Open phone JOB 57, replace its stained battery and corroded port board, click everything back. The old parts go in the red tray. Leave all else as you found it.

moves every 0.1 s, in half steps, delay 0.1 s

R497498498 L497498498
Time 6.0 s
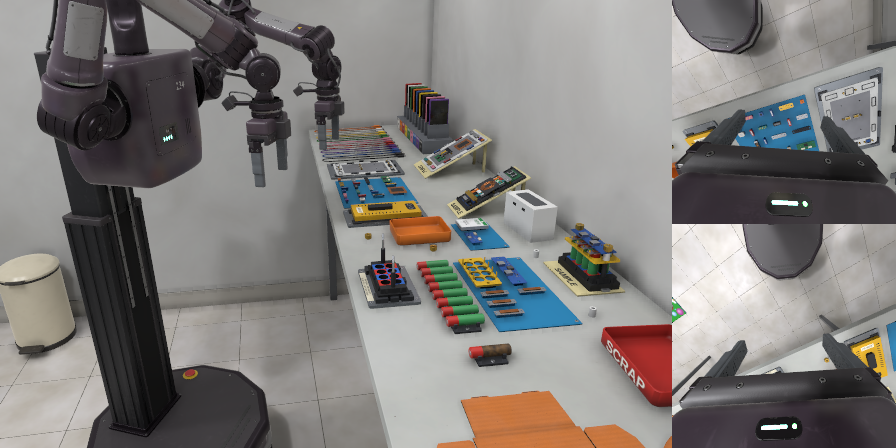C523 R465586528500600500529500596110e405477489 L493599643500600500529500596110e428508673

R498494499 L497494498
R498482499e503484502 L497482500e503484500
R497468500e506468502 L497466500e503468500
R496456499e502458501 L496454499e503458500
R496450499e499458502 L497448498e501456498
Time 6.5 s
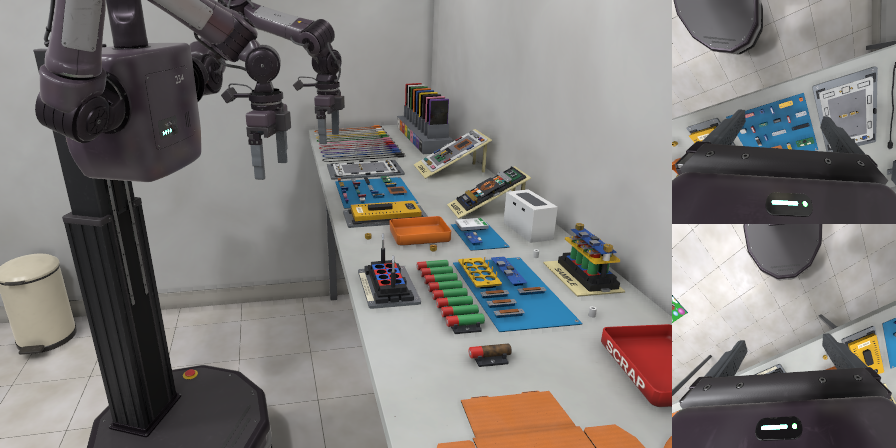C523 R465580528500600500529500596110e405471489 L493592643500600500529500596110e428502673

R497450498e499460502 L497448498e502456497
R497456498e502462501 L498456499e504460498
R498462499e506462502 L498462499e504462501
R498462499e506462502 L497462500e504462501
R498460499e503462502 L496460499e503460500
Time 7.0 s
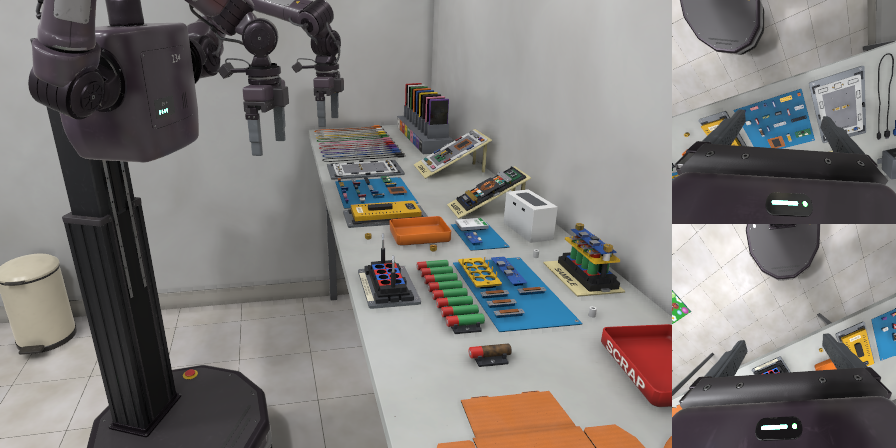C523 R465568528500600500529500596110e404460488 L493581643500600500529500596110e427491672

R497462498e503462502 L496460499e503462500
R497466498e508462503 L497464498e507464500
R496478499e513468503 L497476498e509470502
hold
R498498499
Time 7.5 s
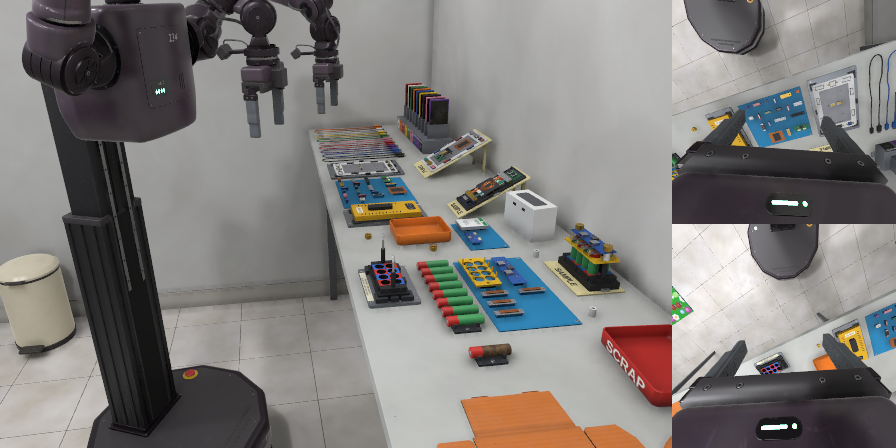C523 R465561528500600500529500596110e406452489 L493573643500600500529500596110e428482673

hold
R497496498
hold
hold
hold
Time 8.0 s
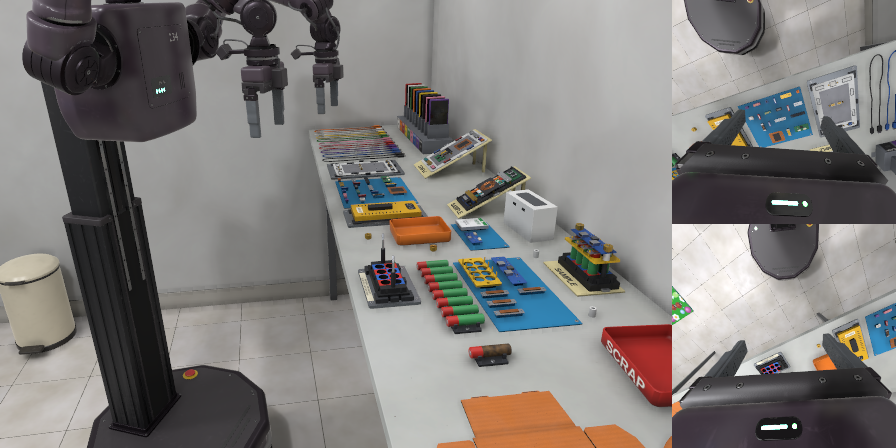C523 R465561528500600500529500596110e405452489 L493573643500600500529500596110e428483673

L498500499498504499500
L497504498496508499500
L495506496493512500500e500518510
L496508495491514498500
L498512493490518500500e501528516
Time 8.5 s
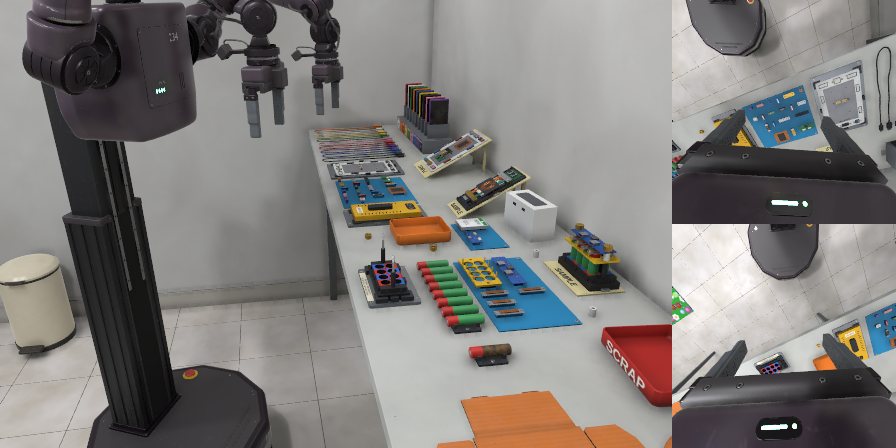C523 R465561528500600500529500596110e405452489 L493575643500600495537505593110e427485675

L496514489488524499500e501536518
L497518485485528496500e499538517
L499522482484530495500e499540517
L498524476482534494500e506548515
L499524469480540493500e509554515
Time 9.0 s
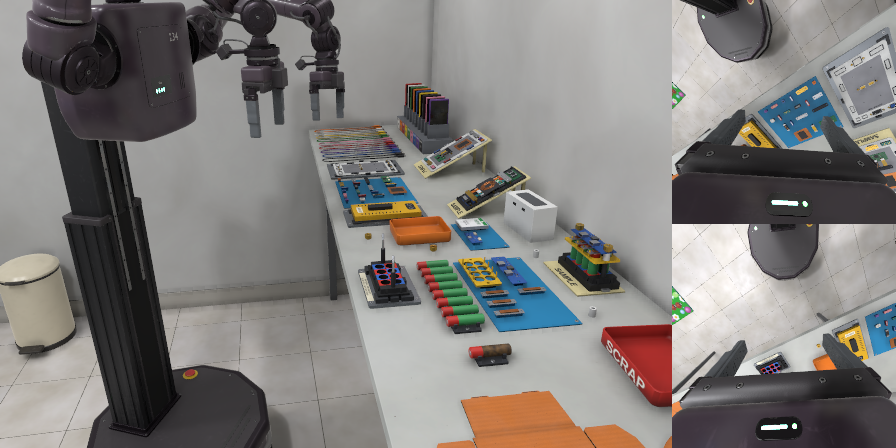C523 R465561528500600500529500596110e405452489 L494581638500598480561516578110e426496680

L500526460479544491500e512556514
L501528453479548489500e518560509
L503528444478554486500e522562507
L504528435478558483500e528562504
L505524428477560480500e533562500
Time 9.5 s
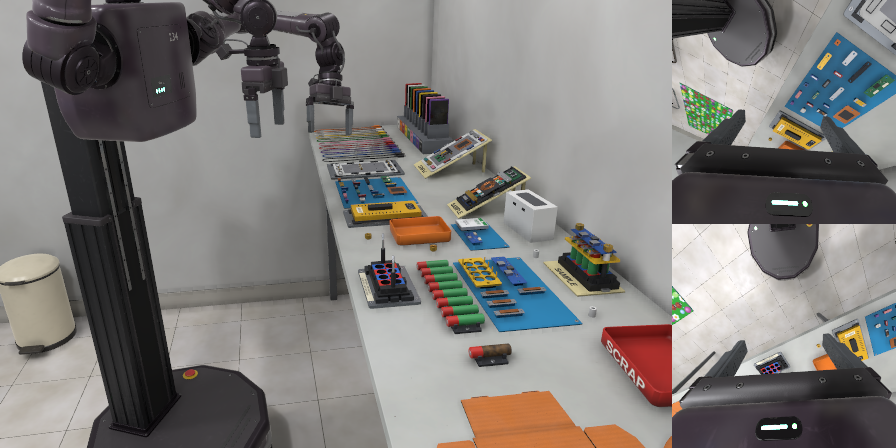C523 R465561528500600500529500596110e405452489 L495589625496592461591519536110e431511682

L504522420477566477500e539562492
L503518414476570472500e544558486
L503516411478572470500e549556482
L502510406477574467500e555546474
L502504403478576466500e561534466
